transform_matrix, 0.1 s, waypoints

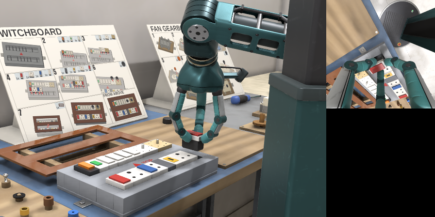R 192 161 77, 0 0 -100, -96 27 0, 23, tips 0 -20 152, 16 9 151, -18 10 152. Base. Camera -674 335 340, 97 -11 -23, -11 -99 4
matrix: -0.272 -0.962 0.000 0.192 -0.962 0.272 0.001 0.161 -0.001 0.000 -1.000 0.077; gripper: 0.023; thumb: 0.000 -0.020 0.152; index: 0.016 0.009 0.151; middle: -0.018 0.010 0.152
base: 0.000 0.000 0.000

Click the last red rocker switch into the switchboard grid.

matrix: -0.255 -0.967 0.005 0.191 -0.967 0.255 0.008 0.161 -0.009 -0.002 -1.000 0.071; gripper: 0.007; thumb: 0.000 -0.012 0.149; index: 0.010 0.005 0.148; middle: -0.008 0.003 0.147
base: 0.000 0.000 0.001
